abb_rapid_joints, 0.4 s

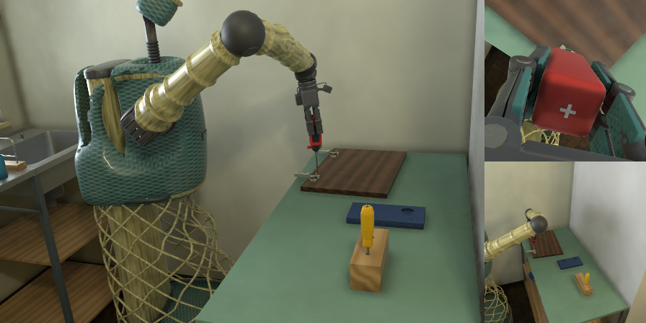R joints 127 27 64 119 110 67 -107, 603 21 205, 11 2 -99, 16 -99 -1, 42. Torso joints 567. Base. Camera 719 -1739 702, -21 92 -32, 98 18 -9
MoveAbsJ [126.8,26.6,63.9,118.6,110.3,67.0,-107.3], vmax, fine, tool0;
g_MoveTo 41.6;
Set_torso [566.8];
Set_base [0.0,0.0,0.0];

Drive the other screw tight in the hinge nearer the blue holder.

MoveAbsJ [126.3,26.4,63.5,118.6,110.0,66.7,-107.2], vmax, fine, tool0;
g_MoveTo 31.5;
Set_torso [565.8];
Set_base [0.1,0.0,0.0];
